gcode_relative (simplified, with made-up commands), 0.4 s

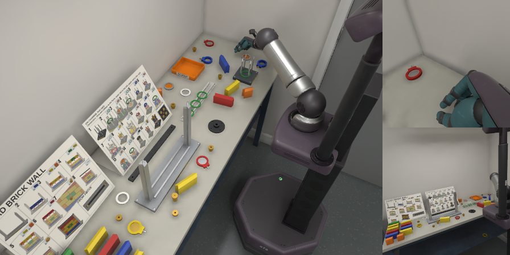R 596 -482 45, 62 34 -71, 49 -87 0, 0, tips 15 35 125, 16 55 127, 6 43 70, -10 41 62, -21 40 56. Base. Camera 1 1083 1258, 32 -56 -76, -86 -50 0

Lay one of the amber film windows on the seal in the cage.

G91 G1 X-41.6 Y-8.2 Z16.6 A0.0 B-0.1 C-14.4 S34.1
M100 (thumb) 0.0 -9.6 0.1
M100 (index) 0.0 11.1 -1.4
M100 (middle) 0.0 0.0 2.4
M100 (ring) 0.6 -0.5 3.5
M100 (little) -0.4 -1.0 2.8
